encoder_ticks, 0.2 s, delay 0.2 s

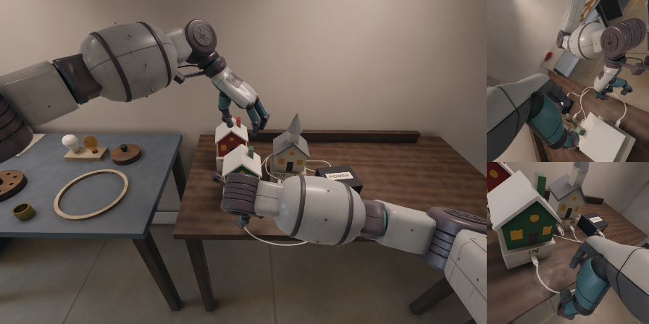R joints 63 34 -75 117 29 -111 128, 583 -76 87, 8 16 -98, 57 -82 -9, 32, tips 23 22 137, 24 95 139, 9 54 92. L joints 100 25 -85 76 120 -72 -77, 736 -49 336, 18 -10 -98, 50 87 0, 63, tips 21 -16 153, 30 -100 155, 6 -99 154. Torso joints 553. Base. Camera 134 -6 702, 76 -6 -64, -8 -100 0
2767,2436,1190,3378,2374,786,3505,32,23,22,137,24,95,139,9,54,92,3185,2332,1080,2909,3416,1224,1173,63,21,-16,153,30,-100,155,6,-99,154,553,0,0,2048

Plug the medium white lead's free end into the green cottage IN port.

2790,2491,1120,3460,2313,817,3390,32,23,22,137,23,95,139,9,54,92,3205,2331,1075,2908,3430,1220,1176,63,21,-16,153,30,-100,155,6,-99,154,552,0,0,2048
